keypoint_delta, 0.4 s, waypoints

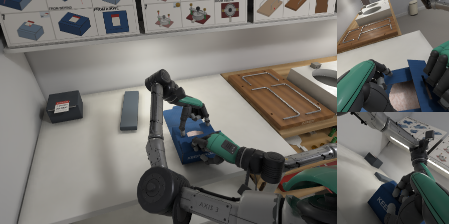R 95 536 444, -51 75 41, -61 -66 44, 7, tips 18 31 106, 18 63 108, 6 44 74, -10 40 66, -21 39 60. L 99 516 544, 17 94 -29, -88 1 -48, 63, tips 17 9 122, 16 -95 126, 6 -44 75, -9 -41 66, -22 -39 60. Base. Camera 1406, 0 63 77, 100 0 0

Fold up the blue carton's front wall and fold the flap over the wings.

R492522478504469552519470550t500500500i500496500m500500500r500500500l500500499 L502501501503501502496501498t500499500i500500499m500500500r500500500l500500500 B500500500
